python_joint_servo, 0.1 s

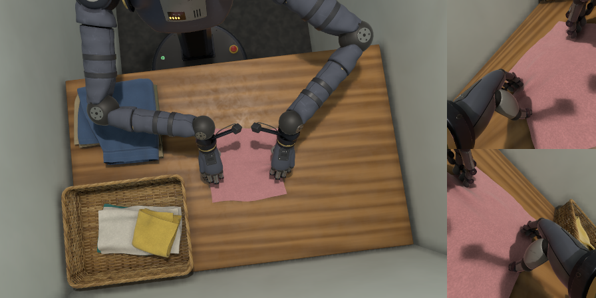R joints 63 14 -79 93 28 -82 72, 560 30 17, 1 0 -100, 100 7 1, 80, tips 15 0 124, 21 94 126, 4 95 125, -13 95 122, -28 95 107. L joints 64 56 -79 104 47 -54 46, 573 234 18, 1 0 -100, -98 20 -1, 60, tips 15 -12 125, 21 -85 126, 4 -88 125, -13 -86 122, -27 -88 109. Torso joints 641. Base. Camera 617 47 1169, -9 1 -100, 13 99 0
right.servo_j([1.092, 0.250, -1.386, 1.627, 0.489, -1.433, 1.261])
right.gripper.move(0.080)
right.move_thumb(0.015, 0.000, 0.124)
right.move_index(0.021, 0.094, 0.126)
right.move_middle(0.004, 0.095, 0.125)
right.move_ring(-0.013, 0.095, 0.122)
right.move_little(-0.028, 0.095, 0.107)
left.servo_j([1.112, 0.970, -1.380, 1.814, 0.818, -0.949, 0.811])
left.gripper.move(0.060)
left.move_thumb(0.015, -0.012, 0.125)
left.move_index(0.021, -0.085, 0.126)
left.move_middle(0.004, -0.088, 0.125)
left.move_ring(-0.013, -0.086, 0.122)
left.move_little(-0.027, -0.088, 0.109)
torso.move(0.641)
base.move(0.000, 0.000, 0.000)

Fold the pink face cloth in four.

right.servo_j([1.090, 0.249, -1.389, 1.623, 0.488, -1.431, 1.261])
right.move_thumb(0.016, 0.000, 0.124)
right.move_index(0.021, 0.093, 0.126)
right.move_middle(0.004, 0.093, 0.125)
right.move_little(-0.027, 0.095, 0.107)
left.servo_j([1.108, 0.969, -1.382, 1.811, 0.814, -0.943, 0.813])
left.gripper.move(0.057)
left.move_thumb(0.015, -0.011, 0.125)
left.move_index(0.020, -0.083, 0.126)
left.move_middle(0.004, -0.084, 0.125)
left.move_ring(-0.013, -0.080, 0.122)
left.move_little(-0.027, -0.084, 0.109)
